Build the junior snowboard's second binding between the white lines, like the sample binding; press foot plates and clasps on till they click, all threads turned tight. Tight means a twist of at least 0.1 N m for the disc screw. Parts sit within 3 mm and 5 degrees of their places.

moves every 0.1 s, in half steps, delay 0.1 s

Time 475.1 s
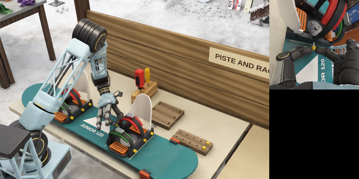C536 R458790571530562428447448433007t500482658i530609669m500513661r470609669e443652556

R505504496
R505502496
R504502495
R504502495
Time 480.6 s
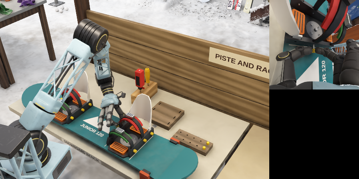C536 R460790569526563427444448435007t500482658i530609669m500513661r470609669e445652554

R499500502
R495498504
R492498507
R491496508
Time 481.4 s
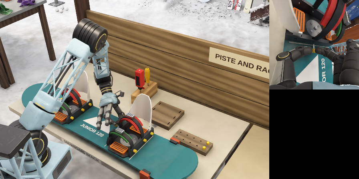C536 R458790571526563427444448435007t500482658i530609669m500513661r470609669e444652555

hold
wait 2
R502504497
R505506496
R506508495502500501500
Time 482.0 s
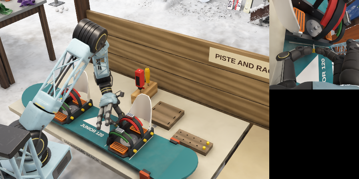C536 R458790570526563427444448435007t500482658i530609669m500513661r470609669e444652555

R506506495
R505504494
R506504495
R505504496
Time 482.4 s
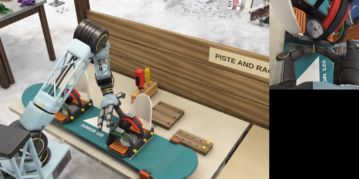C536 R460791569526564427444448435007t500482658i530609669m500513661r470609669e445653554

hold
R502500497
R504500495
hold
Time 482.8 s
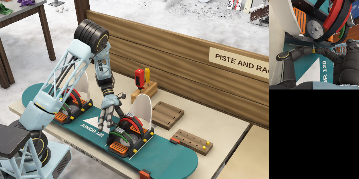C536 R460792569526564427444448435007t500482658i530609669m500513661r470609669e446653554

hold
hold
R499498502
R496498505
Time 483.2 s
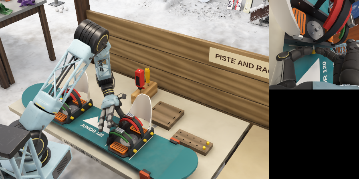C536 R461792568526564427444448435007t500483658i530609669m500513661r470609669e446653554

R492498507
R491496505e502502501
R492494504e501500498
R495492504
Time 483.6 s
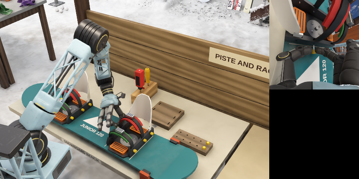C536 R459791570526564427444448435007t500483658i530609669m500513661r470609669e446653554

R495494504
R496494505
R499498502
hold
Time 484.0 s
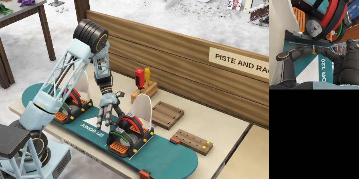C536 R458790570526564427444448435007t500483658i530609669m500513661r470609669e445652554

hold
R501500498
R504502495
R506504495
R506504495
R505502496
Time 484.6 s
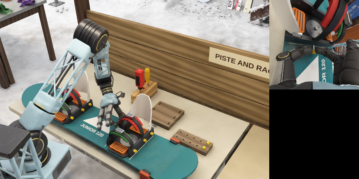C536 R459791570526564427444448435007t500483658i530609669m500513661r470609669e445652554

R502500497
hold
hold
R500500500
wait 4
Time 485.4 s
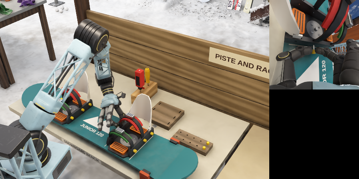C536 R460791569526564427444448435007t500483658i530609669m500513661r470609669e446652553

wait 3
R501500498
R504502498
R505502496
R505500496
R504500495
R502500497
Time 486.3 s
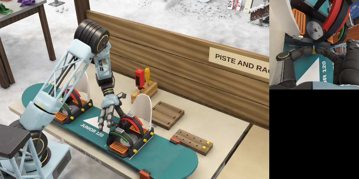C536 R461791569526564427444448435007t500483658i530609669m500513661r470609669e446653553

R502500497
hold
hold
hold
